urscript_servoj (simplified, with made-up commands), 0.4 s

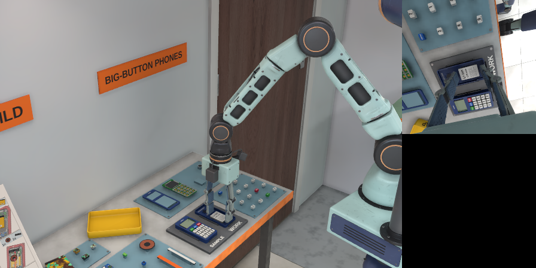R joints -28 35 10 110 -10 36 -56, 404 273 34, 0 0 -100, -98 -17 0, 58. Torso joints 352. Base. Camera -467 1121 898, 67 -59 -44, -66 -75 0
servoj([-0.4836, 0.6132, 0.1807, 1.9189, -0.1734, 0.6257, -0.9712])
rq_move(147)
set_torso([0.352])
set_base([0.000, 0.000, 0.0000])

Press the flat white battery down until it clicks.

servoj([-0.4820, 0.6071, 0.1827, 1.9183, -0.1719, 0.6326, -0.9723])
